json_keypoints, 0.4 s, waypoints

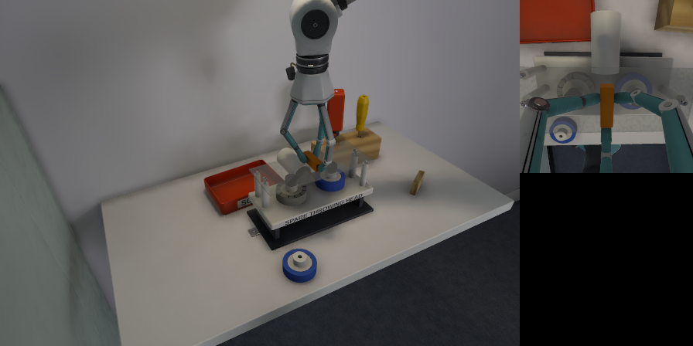R 396 -436 158, -3 -3 -100, -96 -28 3, 33, tips 0 -14 200, 13 8 201, -34 19 200. Base. Camera 260 207 586, 31 -75 -58, -94 -35 -4
{"arm": {"points": [399.0, -432.8, 278.2, 421.1, -429.1, 157.4, 370.7, -443.7, 159.1], "thumb": [0.0, -14.0, 199.9], "index": [12.8, 8.5, 200.9], "middle": [-33.5, 19.1, 200.0]}, "base": [0.0, 0.0, 0.000]}

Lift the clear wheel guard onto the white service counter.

{"arm": {"points": [391.1, -431.6, 306.2, 406.2, -429.9, 185.7, 369.8, -440.4, 186.9], "thumb": [0.0, -3.3, 196.4], "index": [3.6, -1.4, 196.9], "middle": [-27.7, 14.6, 199.0]}}
